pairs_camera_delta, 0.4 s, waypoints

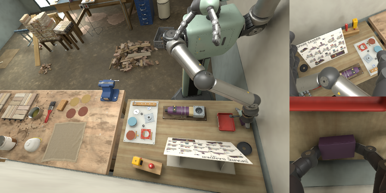R 693 170 995, 41 42 81, 2 -89 46, 48, tips 0 -34 144, 23 94 136, 0 32 146, -23 92 138. L 185 -215 521, -21 95 23, -78 -31 54, 126, tips 0 76 145, 23 -74 147, 0 -74 147, -23 -74 147. Base. Camera 1087, -21 -48 -85

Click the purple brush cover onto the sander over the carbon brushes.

R: position x=-1 y=-1 z=-2 grip=-15 thumb thumb_x=+0 thumb_y=+28 thumb_z=-10 index index_x=+0 index_y=-10 index_z=+6 middle middle_x=+0 middle_y=-42 middle_z=-18 ring ring_x=+0 ring_y=-6 ring_z=+3 | L: position x=+0 y=+0 z=+0 | base forward=+0 left=+0 turn_left=+0.0
